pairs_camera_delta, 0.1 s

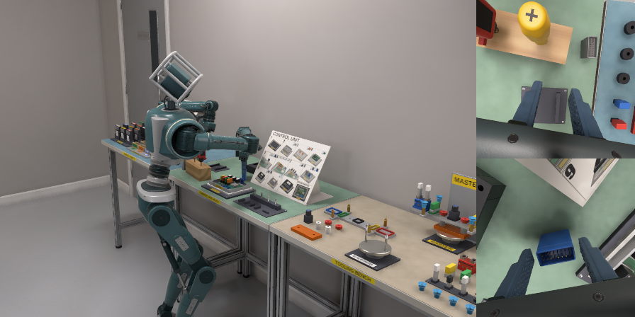R 33 63 2721, 0 96 28, -11 28 -95, 60. L -194 -93 2848, -23 96 17, -46 -26 85, 36. Base. Camera 880, 0 -96 -28

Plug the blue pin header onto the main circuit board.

R: grip=-23 | L: position x=+0 y=+0 z=+0 | base forward=+0 left=+0 turn_left=+0.0
